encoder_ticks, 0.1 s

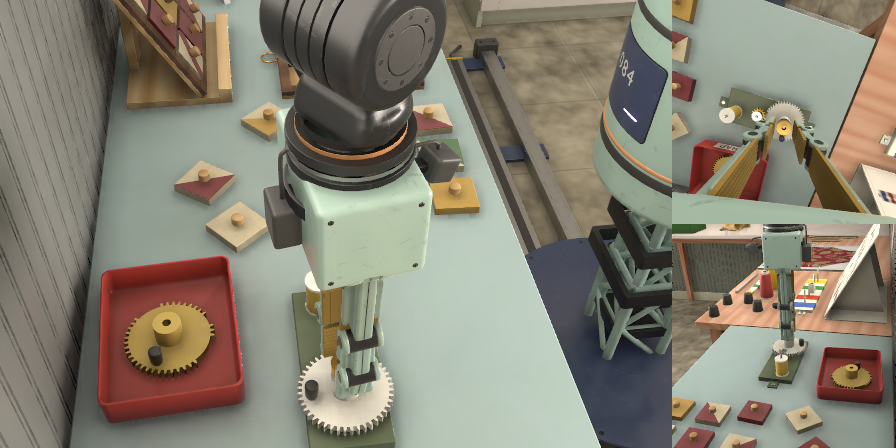R joints -37 43 115 0 22 -152, 584 420 78, 0 0 -100, -16 99 0, 35. Torso joints 145. Camera 650 848 673, -9 -70 -70, -99 12 1
1625,2540,3354,2052,2300,314,35,145

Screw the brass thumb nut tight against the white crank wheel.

1626,2539,3353,2052,2301,297,21,145
